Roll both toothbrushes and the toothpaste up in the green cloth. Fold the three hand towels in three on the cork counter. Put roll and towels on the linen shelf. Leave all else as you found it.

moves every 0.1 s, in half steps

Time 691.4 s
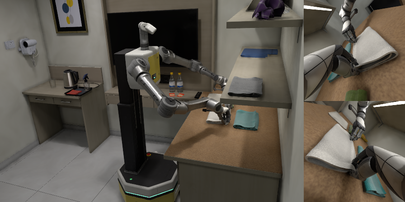C521 R616715682526596507557478579007t517540634i526568636m506559635r489557631e512655621 L636716740513595471516526595006t517459636i525433637m506439636r489447631e586652846

Rt501511497 Lt502486495m500507497
Rt501511496 L498506502t501487496
Rt501511496 Lt501487496
Rt501511497 Lt501487496
Rt501511497 Lt501487496
Rt501511497 Lt501487496
Rt501511496 Lt501487496
Rt501511496 Lt501487496
Rt501511496 Lt501487496
Rt501511497 L498508504t501487496
Rt501511497 Lt501487496
Rt501511497 L498506502t501487496
Rt501511497 Lt501487496
Rt501511496 Lt501487496
Rt501511496 Lt501487496
Rt501511496 Lt501487496
Rt501511497 Lt501487496
Rt501511497 Lt501487496
Rt501511497 Lt501487496
Rt501511496 Lt501487496
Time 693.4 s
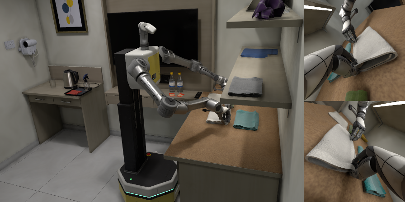C521 R616715682526596507557478579007t517540634i526568636m506559635r489557631e512655621 L637716740513595471516527595004t517458635i526435637m507440636r489447631e586652846

Rt501511496 L498508504t501487496
Rt501511497 Lt501487496
Rt501511497 Lt501487496
Rt501511497 Lt501488496
Rt501511496 Lt501488496
Rt501511496 Lt501487496
Rt501511497 L498498500500500500500t501487496
Rt501511497 Lt501487496
Rt501511497 Lt501488496
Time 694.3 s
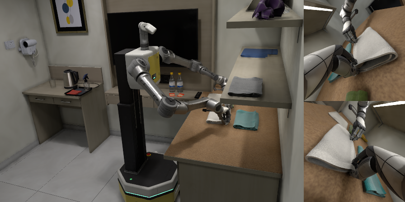C521 R616716682526596507557478579007t517540635i526568636m506559635r489557631e512655621 L636715740513595471516527595003t517458635i526437636m507440636r489447631e586652846

Rt501511496 Lt501488495
Rt501511496 Lt501488495
Rt501511496 L498498500500500500500t501488496
Rt501511497 Lt501487496
Rt501511497 Lt501487496
Rt501511497 Lt501487496
Rt501511496 L498498500t501487496
Rt501511496 Lt501487496
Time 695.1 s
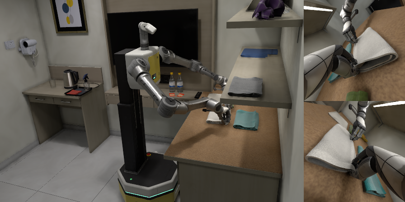C521 R616715682526596507557478579007t517540634i526568636m506559635r489557631e512655621 L636715740513595471516527595002t517458635i526438636m507440636r489447631e586652846

Rt501511497 Lt501487496
Rt501511497 Lt501487496
Rt501511497 Lt501488496i498508498
Rt501511496 L498506502502500500500t500496498i499501499m500499499r500493501
Rt501511496 L500512504504500500500t498511500i499490500m500488500r500485501
Rt501511497 Lt497521499i499485499m500485499r500475501
Rt501511497 L500502502504498500500t497521499i500482500m500481500r500481500
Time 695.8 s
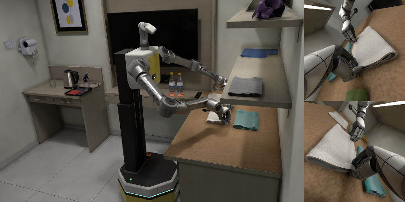C521 R616715682526596507557478579007t517540635i525567636m506559635r489557631e512655621 L637716741513595472516526595024t516468634i525427635m507429635r488426632e586652846

Rt501511497 L498500500t497519499i500484500m499483500r500488499
Rt501511496 L498500500t497516500i500489500m499487500r500495499
Rt501511496 L498498500t498513500
Rt501511496 L500498502t498511501m500502500
Rt501511497 L500496502i500502500m501505500
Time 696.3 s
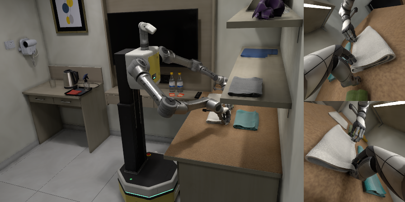C521 R616716682526596507557478579007t517540634i526567636m506559635r489557631e512655621 L637715741513596474515524596051t513482633i525414635m506415635r488418631e587651846

Rt501511497 L500496502i500504500
Rt501511497 L500494500i500505500m500502500
Rt501511496 L500494500t500502500
Rt501511496 L502492498t500499500
Rt501511496 L504490498t501494500
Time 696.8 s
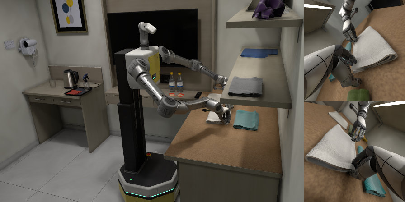C521 R616716682526596507557478579007t517540634i526567636m506559635r489557631e512655621 L637714741513596474515524596051t513486634i525419635m506418635r488418631e587651846

Rt501511497 L506490496t501494500
Rt501511497 L506492496t501495500
Rt501511497 L504492498
Rt501511496 L504494498
Rt501511496
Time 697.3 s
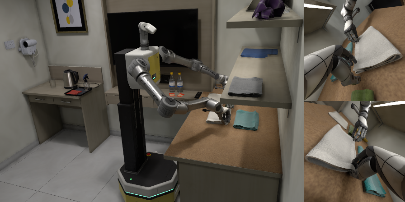C521 R616716682526596507557478579007t517540634i526567636m506559635r489557631e512655621 L639713740513596474515524596045t514480634i525419635m506418635r488418631e588650845

Rt501511497
Rt501511497
Rt501511497
Rt501511496
Rt501511496 L498498498
Rt501511496 L500500494
Rt501511497 L499502490
Rt501511497 L499502488
